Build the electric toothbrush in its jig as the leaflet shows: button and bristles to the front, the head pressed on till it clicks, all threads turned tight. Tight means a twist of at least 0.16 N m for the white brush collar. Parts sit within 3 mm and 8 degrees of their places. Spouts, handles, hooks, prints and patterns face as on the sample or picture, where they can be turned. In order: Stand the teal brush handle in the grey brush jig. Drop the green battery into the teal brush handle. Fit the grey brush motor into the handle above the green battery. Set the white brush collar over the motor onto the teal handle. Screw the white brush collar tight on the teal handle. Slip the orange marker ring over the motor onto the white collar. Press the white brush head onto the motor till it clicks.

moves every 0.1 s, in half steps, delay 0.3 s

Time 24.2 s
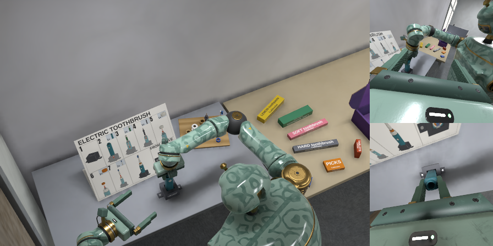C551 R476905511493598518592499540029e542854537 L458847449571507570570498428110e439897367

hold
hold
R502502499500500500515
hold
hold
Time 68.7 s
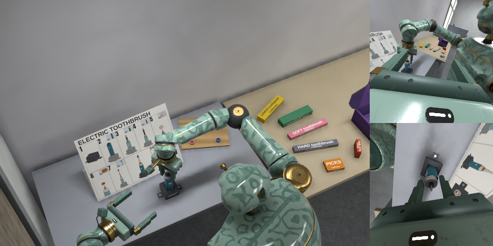C551 R475903511500600500410500544039e543843536 L458847449571507570570498428110e438897367

R500498500500390500500
R502498499500390500500
R502500499500394500500
R502500499500412500500
R502498499500438500500
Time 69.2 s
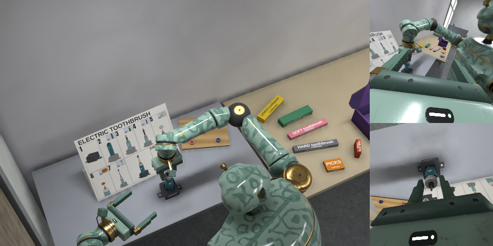C551 R475903511499600499416499445039e544841536 L458847449571507570570498428110e439897367

R500498500501466502500
hold
hold
R502498499500502500484
hold
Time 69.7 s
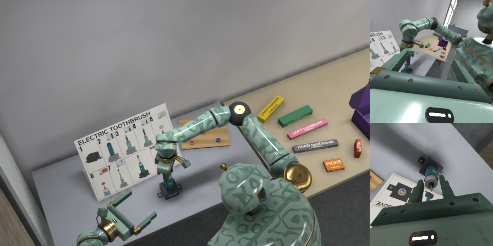C551 R475903511499600498471498404039e544839536 L458847449571507570570498428110e439897367

hold
hold
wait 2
R502500499500530500500
R502500499499564498500
R500498500499588498500
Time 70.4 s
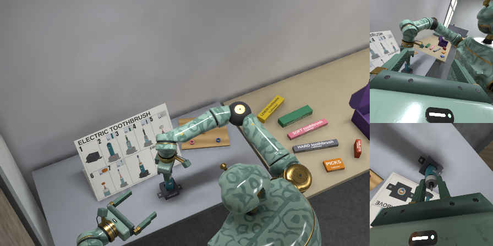C551 R475903511498600498471498404029e544839536 L458847449571507570570498428110e439897367

R499498498501602497500
R501498497500608500500
R502500499500608500500e499516504
R502500499500608500500
R500500500500610500500
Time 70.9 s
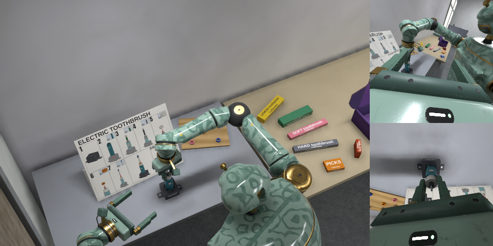C551 R475903511499600500416499446029e543840536 L458847449571507570570498428110e439897367

R500500500500608500500
R500498500498608501500
R500498500498608501500
R500498500500608500500
R501500497500608500500
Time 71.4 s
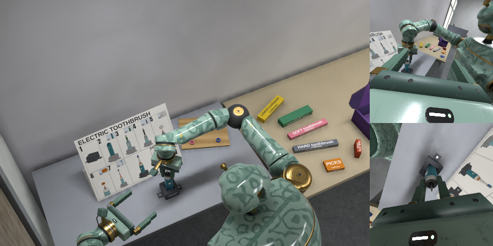C551 R475903511500600501410500544029e543843536 L458847449571507570570498428110e439897367

R501500497500610500500
R502498499500610500500
R500498500498608501500e499524504
R500498500498608501500
R502500499500608500500
